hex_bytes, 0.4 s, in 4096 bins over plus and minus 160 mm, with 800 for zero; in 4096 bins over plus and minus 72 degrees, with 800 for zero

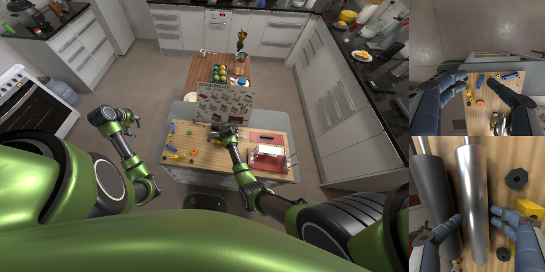R 144 886 480, 3 98 17, -13 17 -98, 49, tips 0 -34 145, 12 33 147, -12 33 147. L -382 664 390, 0 100 0, 27 0 96, 35, tips 0 26 145, 12 -26 146, -12 -26 146. Base. Head 8 62. Camera 1825, 0 88 47, 100 0 0

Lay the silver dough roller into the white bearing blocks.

802800809800800800B1E8008438008007BC7FF8007BC800800800800800800800B90800800800800800800800800800800800800800800
